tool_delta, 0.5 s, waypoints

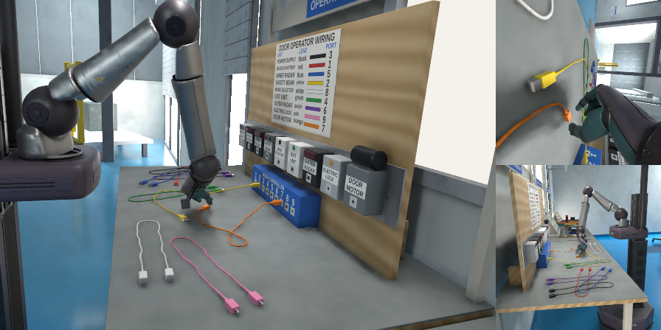R -121 358 1093, 39 69 61, -84 0 54, 16, tips 15 25 124, 15 69 126, 6 43 74, -10 40 66, -21 39 59. Base. Camera 392, 1 21 98, 100 -6 0

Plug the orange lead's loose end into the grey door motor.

R511500517500500500499t500500500i500500500m500500500r500500499l500500500 B500500500
